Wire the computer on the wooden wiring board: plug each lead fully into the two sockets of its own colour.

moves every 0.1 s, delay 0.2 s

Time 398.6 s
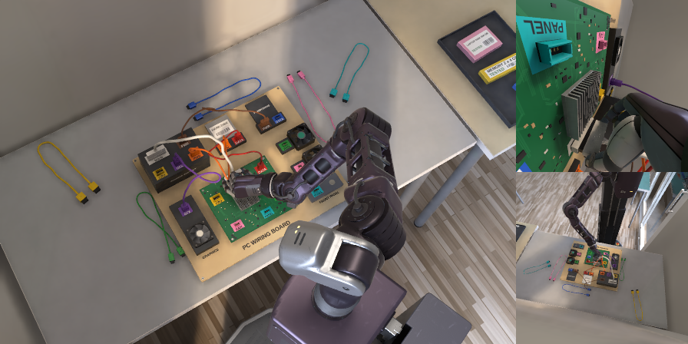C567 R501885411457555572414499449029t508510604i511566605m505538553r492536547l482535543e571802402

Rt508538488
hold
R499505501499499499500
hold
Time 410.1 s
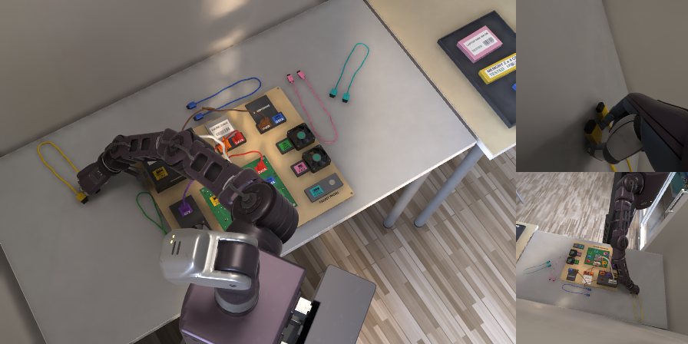C567 R407894408469591529431499427010t512524605i512556606m506537563r492534556l482533550e477809391

Rt501505498i502491497m500500499r500500499l500500499
Rt501510497i502487496m500500497r500500497l500500498
Rt501513496i502486495l501500498
Rm500500497l501500498
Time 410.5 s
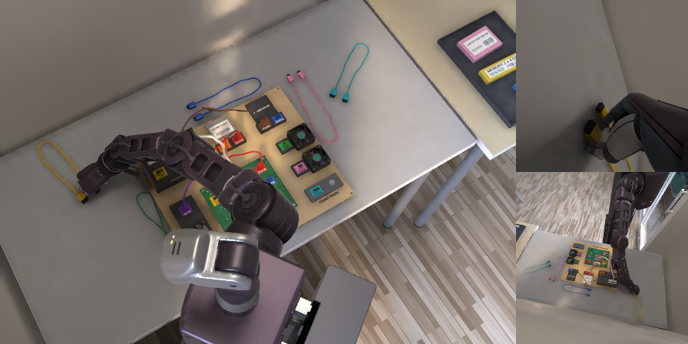C567 R407894408469591529431499427008t513524604i513554606m506537562r492534555l482533550e477809391

Ri502486495m500500497r500500498l501500498
Rr500500498
Rm500500497r500500498l500500498
R501500500500501499500t501511497i502487496r500500498l500500498
R503498496500502499500t501509498i502489497m500500497r500500498
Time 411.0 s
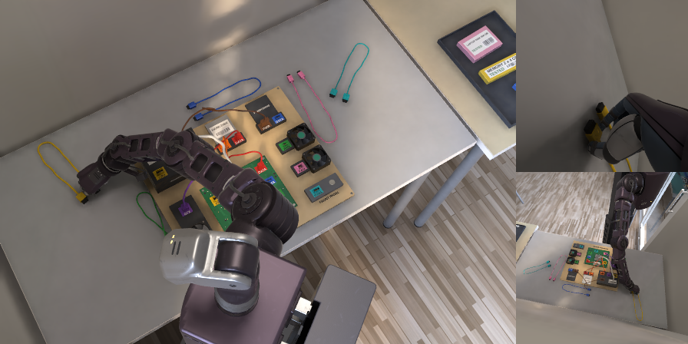C567 R407894408469591529431499427008t513525604i513553606m506537558r492533552l483533547e477809391

R507496490500505500500t501508498i502490497r500500498l500500498
R510496483500509500500t500506498i501492498m500500498r500501498l500501498
R513497477500512500500t500505499i500494499r499501499l500501499
R515499474500514500500m500500501r499502500l500501501
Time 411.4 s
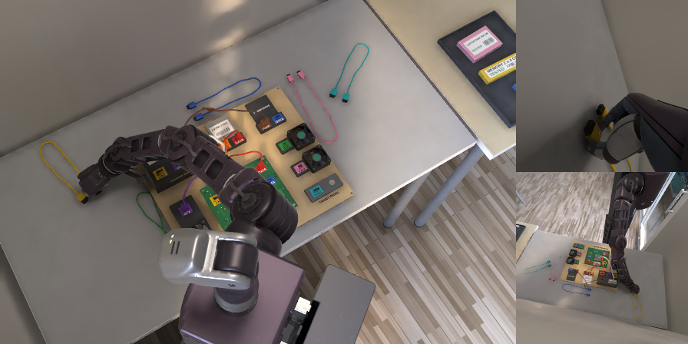C567 R408894406470591530429500430008t512524604i513553606m506537555r492533550l482533545e480807395

R515499474500514500500m500500502r500501501
R514499474500514500500t501506499l500500501
R514499474500514500500
R515500475500513500500t501507499i501493498
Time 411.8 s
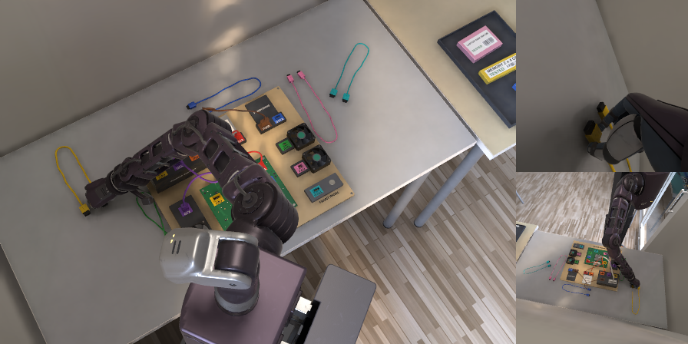C567 R414893397477591535417500444009t512524605i513553606m506537555r491535549l482534545e487804401

R515500475500513500500
R514499475501514500500t501505498i501494498
R514500475501514500500
R514500475500514500500t501506499r500500501
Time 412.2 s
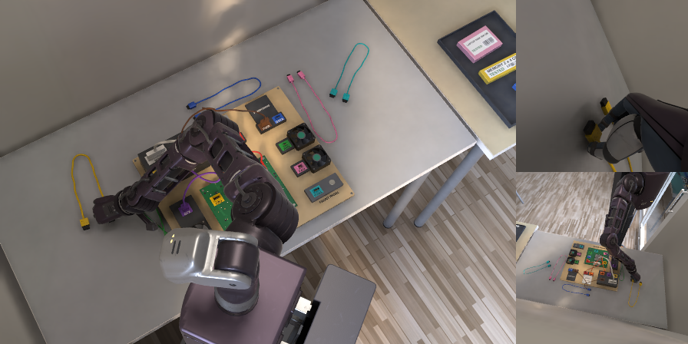C567 R420893387484591538408500462009t512524605i513553606m506537556r492535550l482534545e491806401

R514500475500514500500m500500501l500500501
R514499475500514500500
R514500475500513500500e499512489
R511501479499510500500
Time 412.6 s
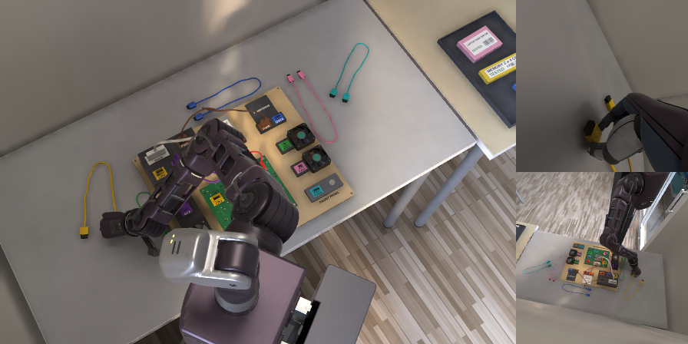C567 R427893376493591541401500484009t513523605i513553606m506537557r492535550l482534546e493812397

R509503484496507499500
R505502492490504499500
R502501498485502500500
R500500502482500500500
